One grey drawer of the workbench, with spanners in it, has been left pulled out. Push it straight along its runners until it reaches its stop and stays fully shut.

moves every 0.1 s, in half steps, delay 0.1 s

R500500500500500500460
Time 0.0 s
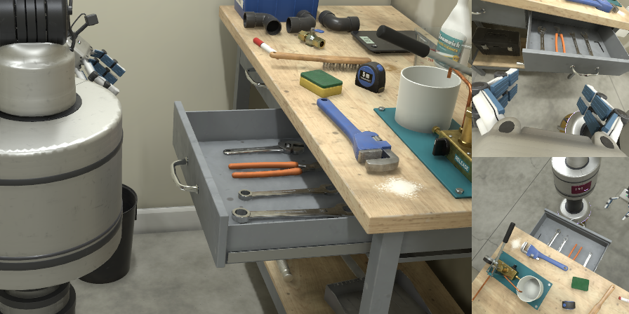C527 R443671661576565500502498400120e402553634

R503504495506502501460
R507510485513508505460
R514518474523514509460
R516524467528518512460
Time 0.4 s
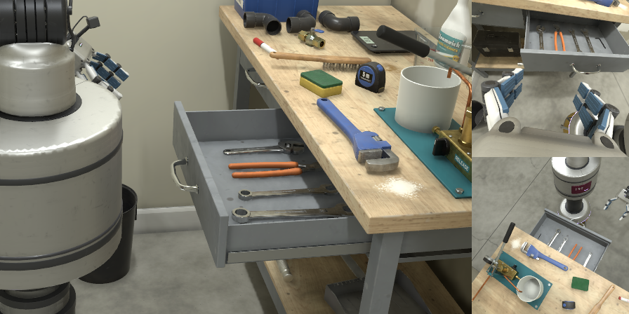C527 R444673659575566502499504400103e402552634

R517528461528520514460
R518530457528522514460
R518530455527526516460
R519532453525526516460
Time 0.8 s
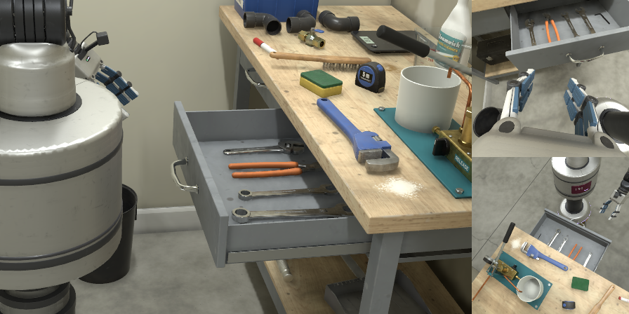C527 R448679651569573506483524404065e406551634

R519532453525528516460
R519534451523530515460
R520534449521530515460
R522534449519530515467
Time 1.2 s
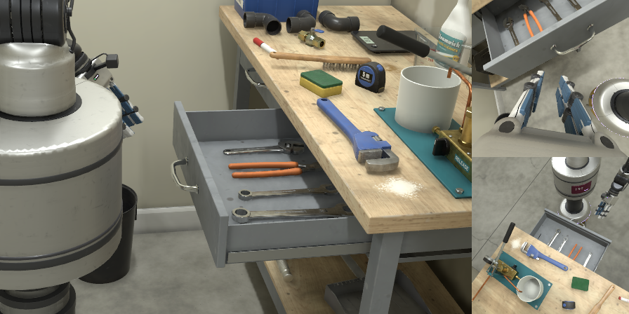C527 R452685642561579506461536415029e412552636

R522536448519532517500
R523536450519532517500
R525534452519532515500
R527532455519532515500
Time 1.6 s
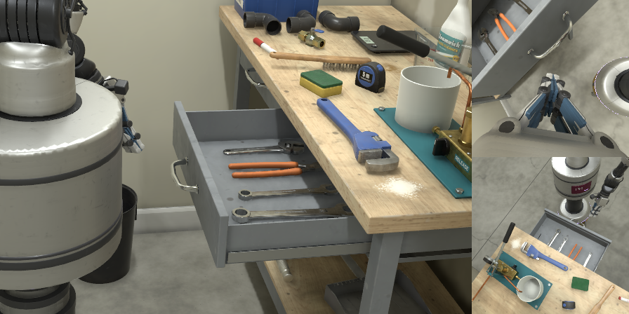C527 R457693631553585504440541431000e421556639

R528530457519534517500
R527528461519532517500
R528526465519532515500
R528524467519532515500
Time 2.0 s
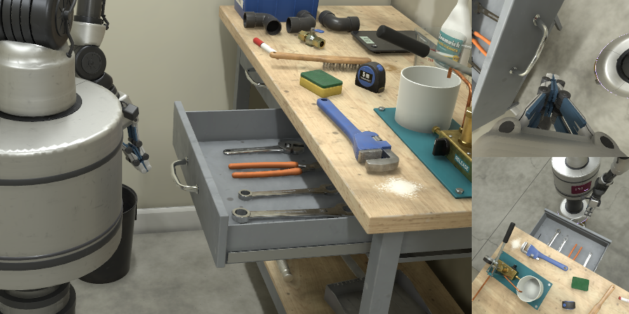C527 R462699622544589505422541453000e436561640

R525520473518530512500
R521516480516524512500
R515512487510518508500
R512506492507512504500
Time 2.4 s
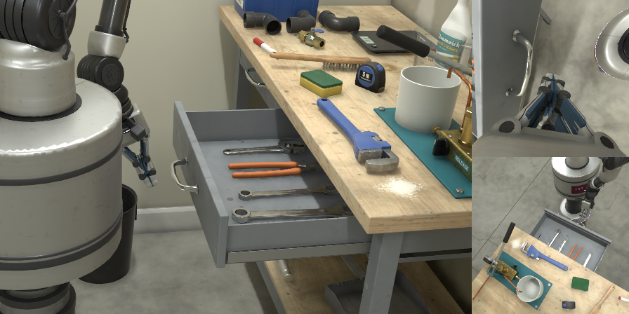C527 R467703618537592508411538474000e452566637

R505502497504506501500
hold
hold
R512502501
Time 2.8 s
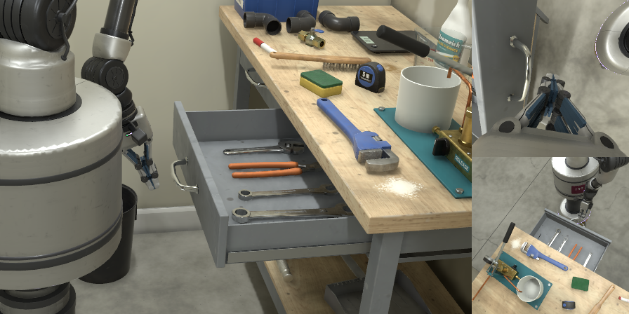C527 R468704617537593509410538479000e456567636

R524504501
R534504504500502500500
R536502506
R535500508
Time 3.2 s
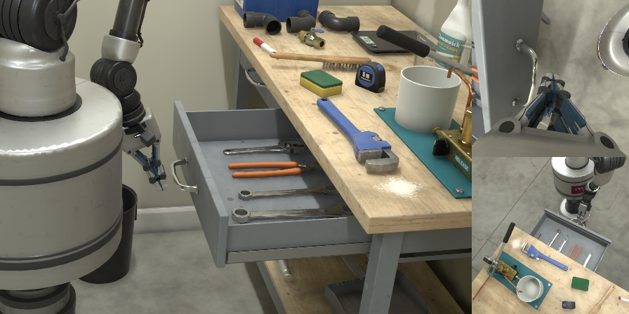C527 R473704617537593508410538480000e460566634

R539500511500500498500
R549500511501500494500
R564500514502500492500
R580500518502500490500
